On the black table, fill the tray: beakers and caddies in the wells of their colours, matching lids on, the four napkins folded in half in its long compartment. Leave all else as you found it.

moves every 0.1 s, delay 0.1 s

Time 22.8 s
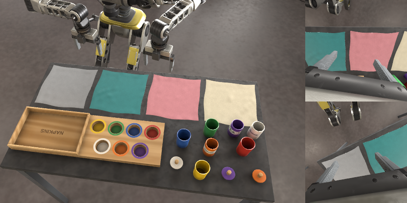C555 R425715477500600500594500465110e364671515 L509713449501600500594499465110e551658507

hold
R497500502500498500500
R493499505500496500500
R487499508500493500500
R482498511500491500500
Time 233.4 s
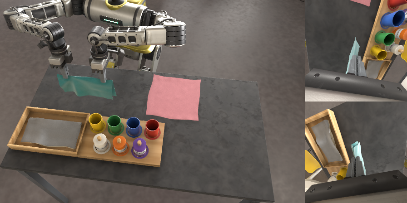C555 R404709431498598479514521597002e351672484 L446709424497598480486479403002e521647428

R464499484493499502500 L464499485493499501500
R464499483493500501500 L464500485493500501500e466497502
R466499481493500501500 L466500482493500501500e468498503
R468499479493500501500 L468499478493500501500e470501503
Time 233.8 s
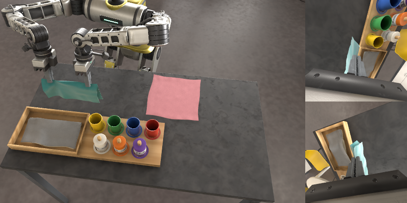C555 R388709424496595469512531594002e345675492 L431709418496595470487470405002e506646428

R471500475493500501500 L471500474492500502500
R475500471492500501500 L475500471491500502500
R480500468491500501500 L480501468491500501500
R484500465491500501500 L484501465491500501500
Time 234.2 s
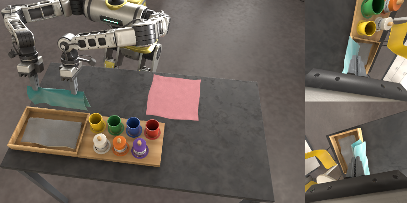C555 R376709412495591459512541590002e343677494 L419709407494591459488459410002e494647429

R488501464491500501500 L489501463491500501500e489505500
R492501463491500501500 L492501463491500502500e492505500
R494500463491500501500 L493501463491500502500e492507499
R494501462491500501500 L494502462492500501500
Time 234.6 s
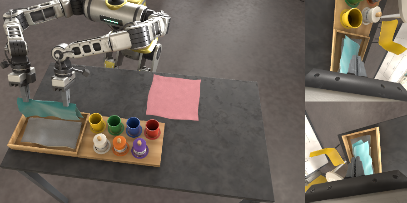C555 R371709397494585448511552585002e345679490 L413709391493585448489448415002e488650429

R494501462491500501500 L494501462492500501500
R494501463491500501500 L493501463492500501500
R494500464492500501500 L493500464491500501500
R495501465492500501500 L494501465492500501500
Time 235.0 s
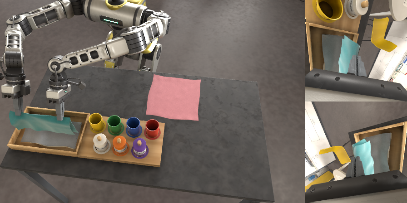C555 R368710381492578438510562578002e350682483 L410710375492579439490438422002e484655428

R496501469493501501500 L495501469493500501500e488511500
R497500474494501501500 L496501474494500501500e490508501
R497500481495500501500 L497500482495500501500
R499501488 L497500488
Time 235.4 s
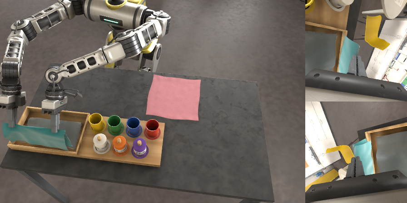C555 R365710367491572431509570571002e358683476 L408710362491572431491430429002e478661428

R500500494498500500500 L498500494498500500500
hold
R500500500
hold
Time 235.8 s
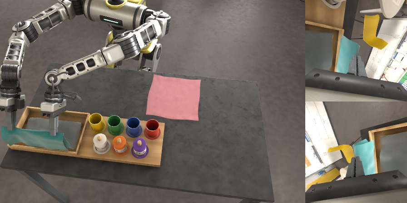C555 R365710366491570430509571570002e359684475 L407710360491571430491429430002e477662428

hold
hold
hold
hold
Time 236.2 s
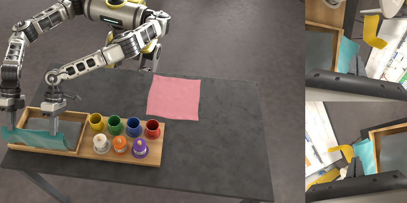C555 R365710366491570430509571570002e359684475 L407710360491571430491429430002e477662428

hold
hold
hold
hold
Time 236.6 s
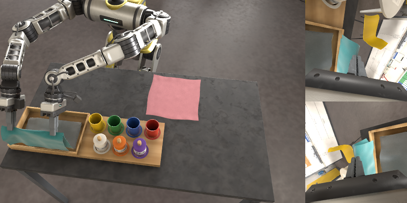C555 R365710366491570430509571570002e359684475 L407710360491571430491429430002e477662428

hold
hold
hold
R500506501 L500507501
R500512502500500499500 L500513503
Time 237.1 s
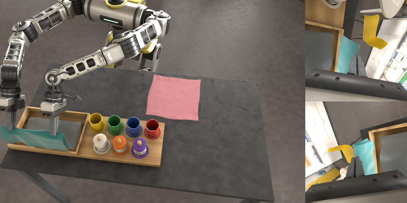C555 R365710366491570430509571570002e359684475 L407710360491571430491429430002e477662428

R500517503 L500518504
R501518505 L501518505500501500500
R502517509 L501517509
R501514512 L501514512
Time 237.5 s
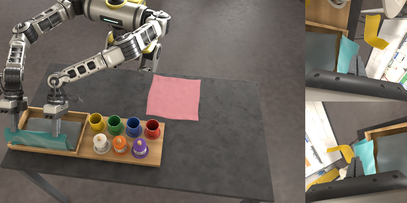C555 R365718368491571430510571570002e356688477 L408718362490571430491429430002e479664427

R501513515 L501513516
R502512516501500500500 L502512516e502495501
R502511516e489501512 L502511516
R502512516 L502511517
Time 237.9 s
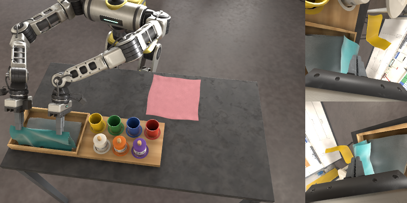C555 R366722373491571430510571570002e352690481 L408723368490570430491429430002e480663427

R502512516 L502512516
R502514516 L502512515
R501513515 L502513515
R502513515 L502513515
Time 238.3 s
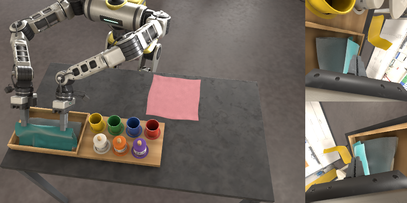C555 R367728380491571430510570570002e348692487 L409728375490571430491429430002e480662427

R502513514 L502514515
R502512514 L502513515501500500500
R501512513 L501512513
R501510512 L501510511
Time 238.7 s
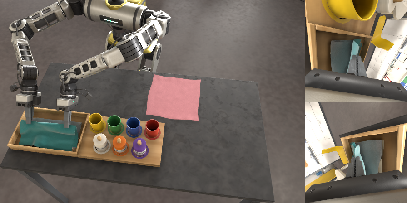C555 R368733387491571430510570570002e345694492 L410733381490571430491429430002e480663427

R501510510 L501510511
R501509510 L502509510
R501509510 L501509510e496500502
R501509510 L501509509
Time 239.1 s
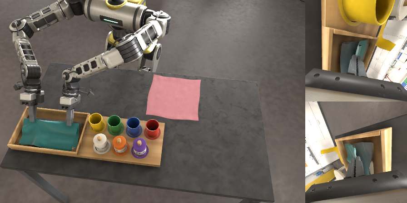C555 R369737391491571430509570570002e343696495 L411738386490571430491430430002e479664427

R502508508 L501508509
R501506506 L501507507
R501504504 L500504504
hold
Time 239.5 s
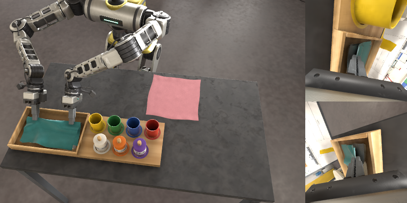C555 R369741395491571430510570570002e342698498 L411741389490571430491430430002e478665427

R500500500
hold
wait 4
R499500500
hold
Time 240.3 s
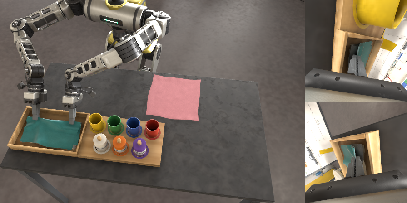C555 R369741395491571430510570570002e342698498 L411741390490571430491430429002e478665427

hold
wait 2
L500498499499499499516
L500496498
L500497498
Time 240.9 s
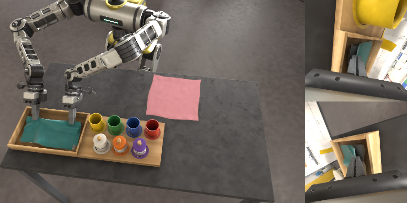C555 R369741395491571430510570571002e342698498 L411741390491571430491429430018e478665427

hold
hold
hold
L500496503
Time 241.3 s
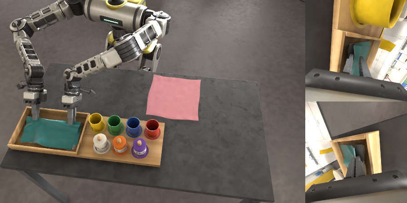C555 R369741395491571430510570571002e342698498 L411740389491571430491429430018e478665427

L501492507
L501490509
L501491508
L500491506501500500500
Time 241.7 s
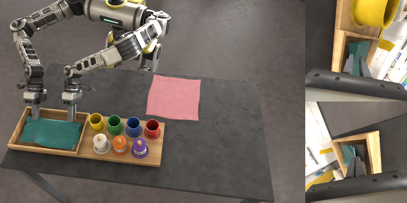C555 R369741395491571430510570570002e342698498 L411737392491571430491429430018e479662428

L500492502502500500495
L500496493504500500500
L499500483506500500495
L500503478508500499500e504506496
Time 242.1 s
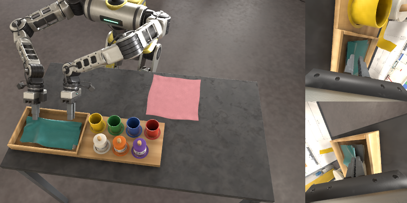C555 R369741396491571430510570570002e342698498 L411735391491574433491432427008e480661428

L500504477508501499500
L499505480507501499500
L499506485506500499500
L499507491
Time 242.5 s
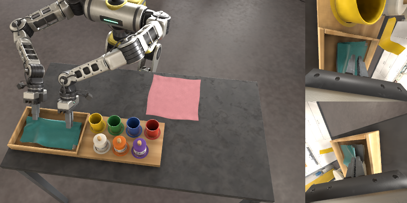C555 R369741395491571430510570571002e342698498 L411737382492581442489441420008e481665426

L499507495501500500503
L500508498500500500503
L500508499499500500497
L500509500
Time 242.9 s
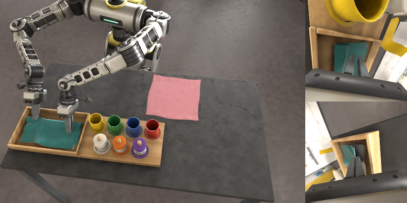C555 R369741395491571430510570571002e342698498 L411740380493582443489443419006e481668425

L500509500
L500508500
L500507500
hold
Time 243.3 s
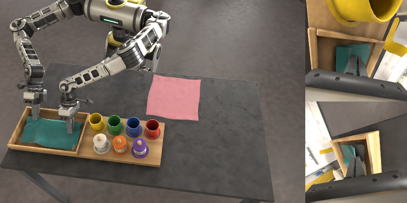C555 R369741395491571430510570571002e342698498 L411744380493582443489442419006e480671425

hold
hold
L501502502
L502502503
L502501504
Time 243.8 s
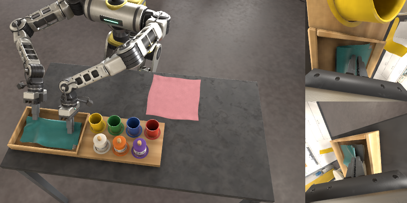C555 R369741396491571430510570570002e342698498 L411744380493581442489442419006e480671425

L503501505501500500500
L503502505
L502502504
hold
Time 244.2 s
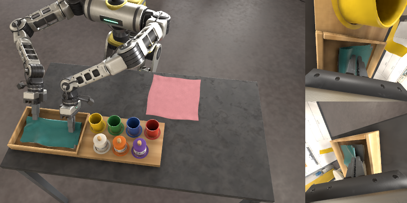C555 R369741396491571430510570570002e342698498 L412744382492582443489442419006e481670424

L501501501
hold
hold
L502502502
L503502503
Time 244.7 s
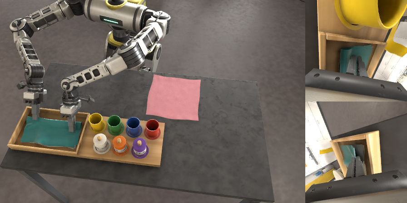C555 R369741396491571430510570570002e342698498 L412744382492582443489442419006e481670424

L503501504
L503501504
L504502503
L504502503e500495501
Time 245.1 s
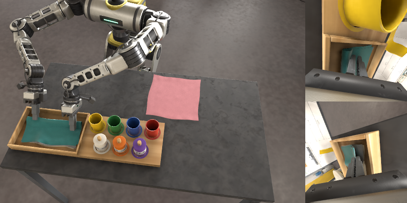C555 R369741395491571430510570570002e342698498 L413744384492582443489442419006e482669424

Le500496501
hold
hold
hold
R500498498499500500516 L500498501
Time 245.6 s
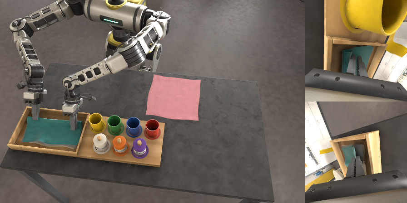C555 R369741395491571430510570570002e342698498 L414744384492582443489442419006e482668424

R500496497 L500494500500500500500
R500497498 L500489500
R500499499500500501500 L500487500
L500492500
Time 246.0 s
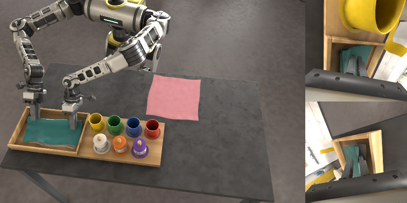C555 R369740395491571430509571570018e342698498 L414741384492582443489442419006e483666425

R500500500
hold
hold
R500496503 L499495502
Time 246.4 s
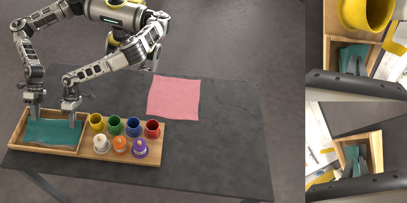C555 R369740395491570430509571570018e342698498 L414739384492582443489442419006e483665425

R501493507 L499490504
R501491509 L500487505
R501491508 L500488505
R501490508 L500489505
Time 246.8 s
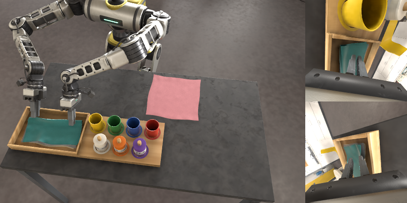C555 R369737398491570430509571570018e340696500 L414735386492582443489442419006e484663425

R501490508501500499500 L500488505
R502491508502500499500 L500488506501500500500
R503491508503500499505 L501489507502500500508
R505488509506500499500 L503488508504500499500
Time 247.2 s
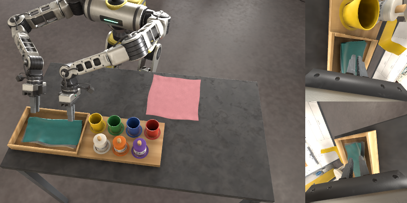C555 R370733401491572431510570571018e339695502 L414730388492582444489443419006e485660426

R507485511509500499506 L504486510506500499512e505490502
R510482514513500499500 L505483514508500499500e508489502
R512479517516500499507 L507481516509500499510e510490501
R514478517516500498500 L509481516510500499500e512490501
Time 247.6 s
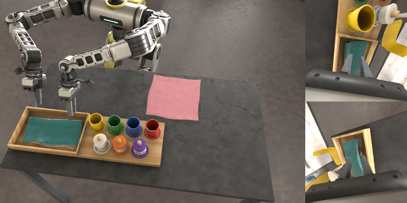C555 R373726406493582443511558581036e340690500 L416724394493587452488451414033e488657426

R515479517516500498505 L511482516510500499508
R519482516516502498500e511481482 L515484514510501498500e508496499
R525484515514504497500 L520486510509503498503e521495497
R534489512511507497500 L529491506508507498500e531497495
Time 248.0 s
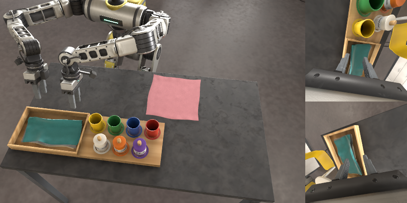C555 R381717414495593463514537592041e343682493 L421716400495594465486465407044e493653426

R542494510508510497505 L535495502507510498500e537499495
R545499508507511498500 L539500499506511497500
R545500507506511498500 L540500498506511497505
R546500507506511497500 L541501498506511497500
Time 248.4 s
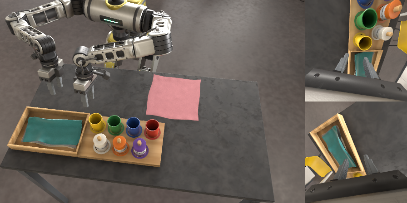C555 R399715418495597476529525593046e351678483 L437714400494597475472474408049e509653424

R546500508506511497505 L541501497506511497500
R546500508506511497500 L540501497506511497500e535505504
R546500507506511497500 L540501497506511497505e533505506
R546500507505511497500 L541501497506511497500e532507507
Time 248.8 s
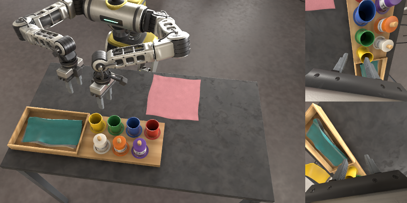C555 R419715421495599485545515588051e363676472 L454715399495599485455484412054e525656424

R546500507505511497505 L541502498506511497500
R545500507506511497500 L540501497506510497500
R543500507506510497500 L538501497505510497503
R537500506505508498500 L533501498504509497500
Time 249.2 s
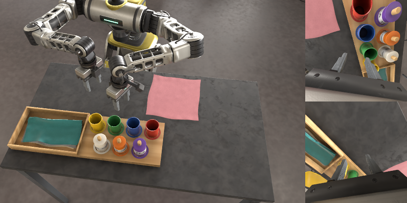C555 R441715424498600496561505579056e382676462 L474715398497600495440494420057e542661428

R530499505503507498500e524495493 L526500499504507498500
R521499504502505498500 L518500499503505498500
R514500502502503499503 L513500499502503499500
R507501501
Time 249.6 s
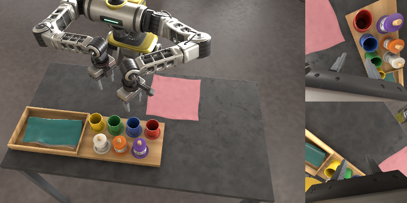C555 R451715425500600499567501575056e388674460 L482715397499600499433499425057e546662430

L502500499
hold
hold
hold
